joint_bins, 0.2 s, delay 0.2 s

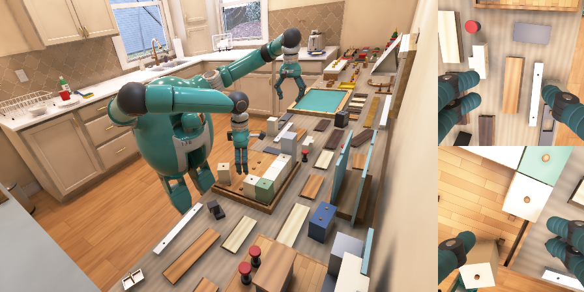R joints 120 36 -99 86 -64 73 -62, 467 1 155, 0 1 -100, 63 -77 -1, 67, tips 0 -43 146, 12 41 147, -12 42 146. L joints 95 91 -60 103 -70 106 -128, 403 361 280, 0 -1 -100, -97 -24 0, 58, tips 0 38 145, 12 -37 147, -12 -37 146. Torso joints 478. Base. Camera 966 -454 639, -70 50 -51, 64 76 -13

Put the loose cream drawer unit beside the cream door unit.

125 133 137 147 120 131 83 137 128 128 128 128 128 128 128 128 128 128 128 128 128 128 128 128 118 128 128 128 128 128 128 128 128 128 128 128 128 128
